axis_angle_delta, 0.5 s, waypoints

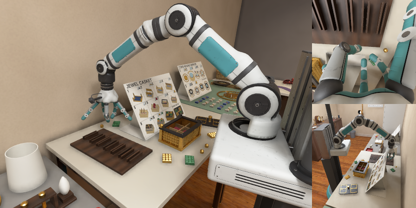R 688 -75 103, -1 0 -100, 46 -89 0, 30, tips 0 -23 147, 112 -36 130, 14 19 147, -14 19 147, -108 -36 134. Base. Camera 144 663 518, 35 -87 -35, -92 -38 5

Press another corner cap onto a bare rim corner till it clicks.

position: 8.9 -5.6 -3.0; rotation: 0.00 -0.04 1.00 11.7; index: 0.0 0.0 0.1; middle: 0.0 0.0 0.0; ring: 0.0 0.0 0.0; little: -0.3 -0.1 -0.2
base: 0.0 0.0 0.0
